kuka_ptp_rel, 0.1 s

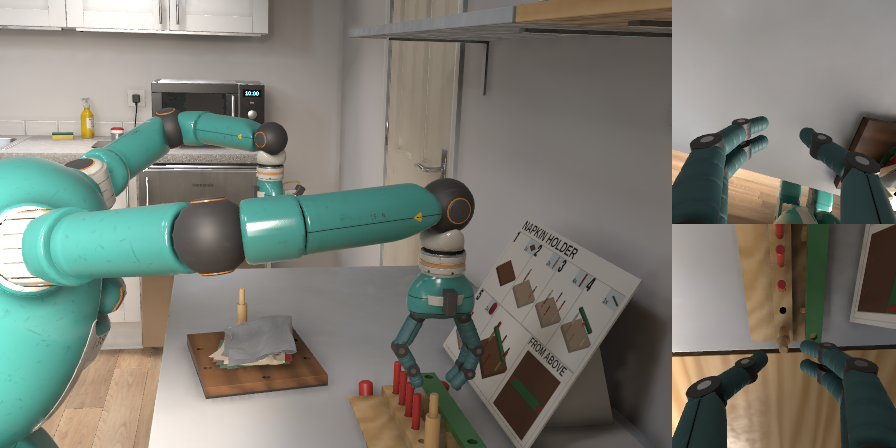R joints 119 75 -83 59 101 -94 11, 621 -428 139, 0 0 -100, 100 -2 0, 35, tips 0 -26 145, 12 26 147, -12 25 146. L joints 128 90 -88 112 -72 89 -26, 471 290 144, -1 0 -100, 26 -97 -1, 34, tips 0 26 146, 12 -25 147, -12 -25 146. Torso joints 357. Base. Camera 295 -1336 559, 19 96 -22, 98 -19 3

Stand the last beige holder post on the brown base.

R: GRIP(35.4)
L: GRIP(34.1)
